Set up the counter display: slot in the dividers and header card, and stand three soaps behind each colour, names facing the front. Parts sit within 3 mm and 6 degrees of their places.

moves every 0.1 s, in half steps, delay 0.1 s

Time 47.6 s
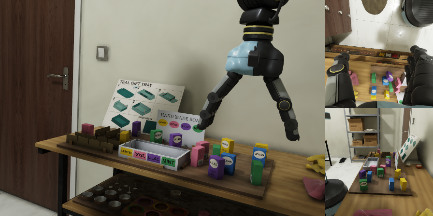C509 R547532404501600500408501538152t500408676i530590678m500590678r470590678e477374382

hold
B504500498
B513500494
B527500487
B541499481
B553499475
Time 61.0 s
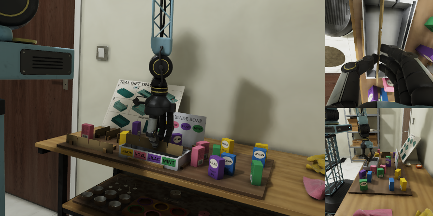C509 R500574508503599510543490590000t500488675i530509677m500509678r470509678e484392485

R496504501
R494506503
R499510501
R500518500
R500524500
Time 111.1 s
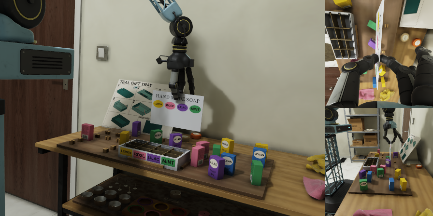C509 R517535552505600507544492589000t500488675i530600675m500509677r470600674e435387523

R444520389503500500500i500499500e505452443
R450526400
R464532422500502500500
R478534456500502500500i500498500
R490526482500500500500
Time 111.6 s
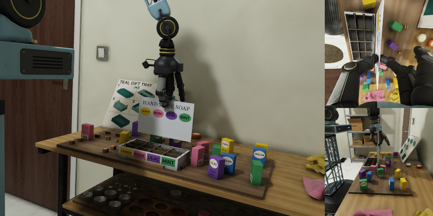C509 R505541528506599510544489589000t500488675i530597675m500509677r470598676e438376509

hold
R500502497
hold
hold
R503508497501500504500
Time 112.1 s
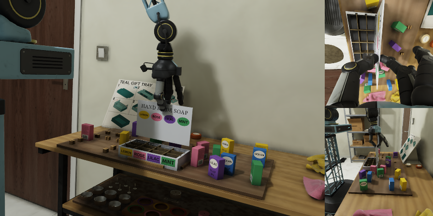C509 R504543527506599510544489589000t500488675i530595676m500509677r470598676e440377508

R504518496504502507500
R504522496
R503518497500500503500
R501510499
R504504499
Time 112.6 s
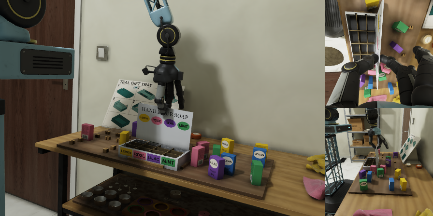C509 R505547527502599511545490589000t500488675i530595676m500509677r470598676e446379509

R504502499499500496500
R496504501499500493500
R492504509
R497504511
R503502508499500499500
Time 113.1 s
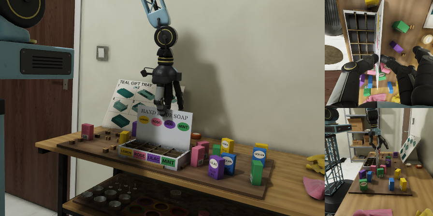C509 R505548527505599510545489589000t500488675i530595676m500509677r470598676e445379509

R500504506
R497506503
R499512499
R499522496
R499528496
